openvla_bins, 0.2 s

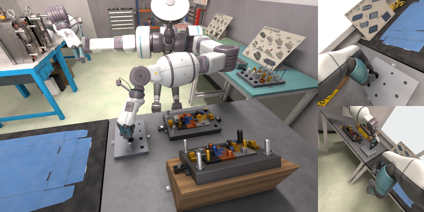R -444 -254 818, 1 77 64, 57 52 -64, 10, tips 24 37 133, 26 80 136, 9 54 93. L -130 123 633, -1 79 62, 24 -60 77, 4, tips 22 -40 153, 25 -74 155, 9 -55 83. Base. Camera 573, -1 -77 -64

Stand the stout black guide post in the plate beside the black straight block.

128 128 128 128 128 128 21 128 128 128 128 128 128 128 128 128 127 120 122 128 128 128 0 128 128 128 128 128 128 128 128 125 128 128 128
